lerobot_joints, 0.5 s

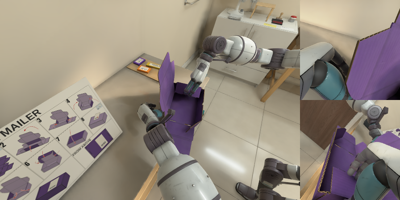R joints 79 33 -50 98 81 -72 -48, 719 -19 872, 17 7 -98, -6 100 6, 58, tips 20 11 153, 29 92 153, 5 88 148. L joints 64 49 -42 93 83 -34 38, 810 189 848, 4 -81 -58, -100 -6 1, 17, tips 22 -40 153, 30 -77 154, 6 -78 154. Torso joints 417. Base. Camera 581 589 1416, 38 -56 -74, -82 -58 2
{"right_j1.pos": 79.1, "right_j2.pos": 32.9, "right_j3.pos": -50.2, "right_j4.pos": 98.3, "right_j5.pos": 80.7, "right_j6.pos": -72.0, "right_j7.pos": -47.6, "right_grip.pos": 49, "right_thumb_x.pos": 19.5, "right_thumb_y.pos": 11.3, "right_thumb_z.pos": 153.3, "right_index_x.pos": 29.1, "right_index_y.pos": 92.0, "right_index_z.pos": 153.1, "right_middle_x.pos": 5.5, "right_middle_y.pos": 87.7, "right_middle_z.pos": 147.7, "left_j1.pos": 63.7, "left_j2.pos": 49.2, "left_j3.pos": -42.2, "left_j4.pos": 92.7, "left_j5.pos": 83.4, "left_j6.pos": -33.7, "left_j7.pos": 38.0, "left_grip.pos": 15, "left_thumb_x.pos": 21.6, "left_thumb_y.pos": -39.5, "left_thumb_z.pos": 152.5, "left_index_x.pos": 29.5, "left_index_y.pos": -77.0, "left_index_z.pos": 154.3, "left_middle_x.pos": 5.8, "left_middle_y.pos": -77.5, "left_middle_z.pos": 154.2, "t1.pos": 416.6, "forward.pos": 0.0, "left.pos": 0.0, "turn_left.pos": 0.0}

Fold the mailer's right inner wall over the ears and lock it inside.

{"right_j1.pos": 79.3, "right_j2.pos": 32.7, "right_j3.pos": -50.1, "right_j4.pos": 98.1, "right_j5.pos": 80.6, "right_j6.pos": -72.8, "right_j7.pos": -47.3, "right_grip.pos": 34, "right_thumb_x.pos": 21.7, "right_thumb_y.pos": 26.6, "right_thumb_z.pos": 152.4, "right_index_x.pos": 30.0, "right_index_y.pos": 87.5, "right_index_z.pos": 153.6, "right_middle_x.pos": 5.7, "right_middle_y.pos": 92.1, "right_middle_z.pos": 153.8, "left_j1.pos": 64.0, "left_j2.pos": 49.1, "left_j3.pos": -42.1, "left_j4.pos": 92.6, "left_j5.pos": 83.5, "left_j6.pos": -33.9, "left_j7.pos": 38.0, "left_grip.pos": 17, "left_thumb_x.pos": 21.4, "left_thumb_y.pos": -37.4, "left_thumb_z.pos": 153.0, "left_index_x.pos": 29.5, "left_index_y.pos": -78.5, "left_index_z.pos": 154.6, "left_middle_x.pos": 5.8, "left_middle_y.pos": -78.4, "left_middle_z.pos": 154.5, "t1.pos": 415.0, "forward.pos": 0.3, "left.pos": 0.2, "turn_left.pos": 0.0}
